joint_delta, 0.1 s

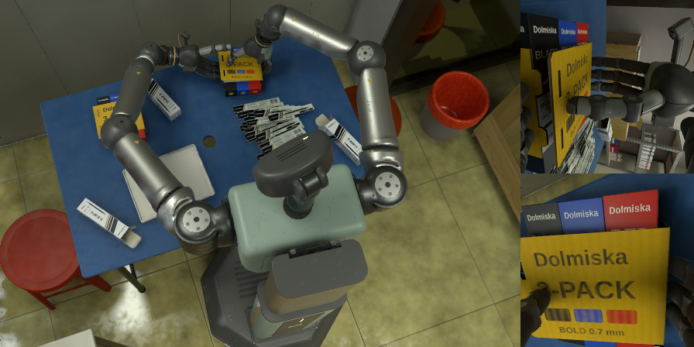R joints 100 14 -110 66 -61 23 -115, 660 -30 60, 4 29 -95, -12 -95 -30, 102, tips 0 -61 145, 23 59 147, 0 59 146, -23 59 147. L joints 83 31 -113 57 7 67 -104, 668 50 108, -11 -96 -26, -4 -26 97, 126, tips 0 76 145, 23 -74 147, 0 -74 146, -23 -74 146. Torso joints 596. Base. Camera -277 237 1734, 31 -12 -94, -23 -97 5

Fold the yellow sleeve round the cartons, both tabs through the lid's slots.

R499495499496501499501499t500500500i500499500m500500500r500499501 L498499503498501501501500t500500500i500501501m500500501r500500501 B500500500
